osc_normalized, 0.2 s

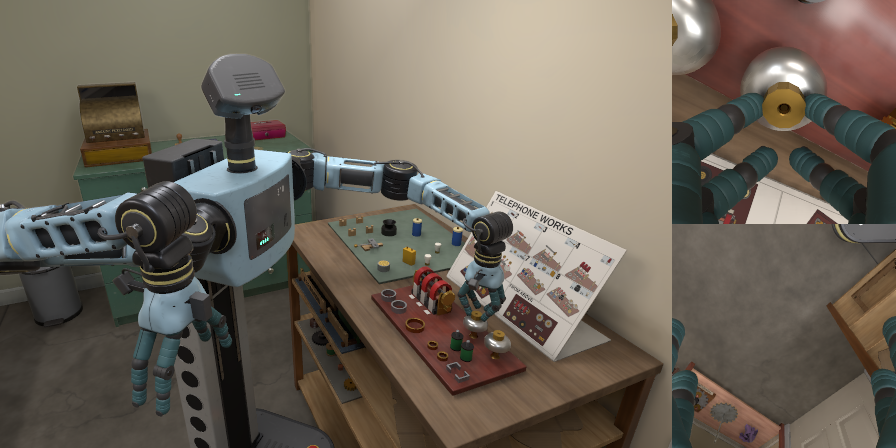R 250 -460 311, -1 1 -100, 0 100 1, 112, tips 19 -66 131, 19 66 131, -19 66 131, -19 -66 131. L 592 162 86, -1 0 -100, -97 25 1, 20, tips 19 18 131, 19 -18 131, -19 -12 129, -19 11 129. Base. Camera 624 -822 735, -35 84 -41, 92 38 -1

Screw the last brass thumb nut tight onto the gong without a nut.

[0.000, 0.000, 0.000, 0.000, 0.000, 0.000, -1.00, 0.000, 0.000, 0.000, 0.000, 0.000, 0.000, 0.000, 0.000, 0.000, 0.000, 0.000, 0.000, 0.000, 0.000, 0.000, 0.000, 0.000, 0.000, 0.53, 0.000, 0.048, 0.007, 0.000, -0.063, 0.011, 0.000, -0.008, -0.001, 0.000, 0.008, -0.001, 0.000, 0.000, 0.000]
